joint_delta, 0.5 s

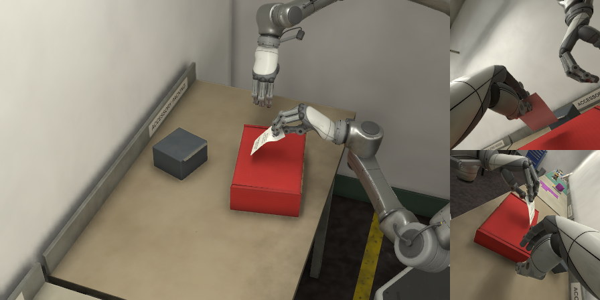R joints 72 58 -71 89 113 -57 -46, 683 -207 960, 0 -2 -100, 13 99 -2, 35, tips 14 25 134, 25 76 135, 6 76 135, -11 77 131. L joints 31 17 -61 99 -60 -67 86, 646 -28 986, 86 -5 -50, -50 3 -86, 0, tips 18 -45 133, 25 -56 136, 6 -59 135, -11 -55 130. Torso joints 743. Base. Camera 654 1302 1979, 8 -77 -63, -99 -11 1

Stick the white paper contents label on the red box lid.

R500500500500500500500501t500501500i500500500m500500500r499499500 L498502500501499501501500t494487495i498510496m500505498 B500500500
